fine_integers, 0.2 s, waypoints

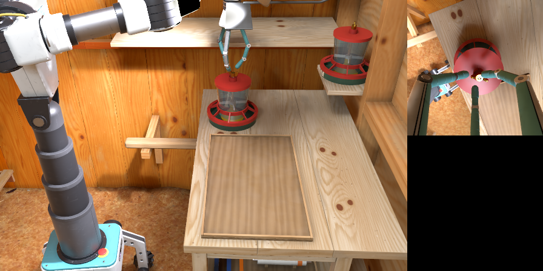R 624 176 215, 0 0 -100, 56 -83 0, 29, tips 0 -21 199, 18 11 200, -18 10 199. Base. Camera 449 -1154 840, 4 82 -57, 100 -7 -2
62355,17594,21542,-30023,-9241,-5,2865,0,-2104,19938,1769,1081,19965,-1774,1008,19943,0,0,0

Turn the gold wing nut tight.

62203,17262,21790,-26148,-17380,-2,2879,0,-2110,19935,1773,1082,19925,-1797,1049,19939,1,-15,1
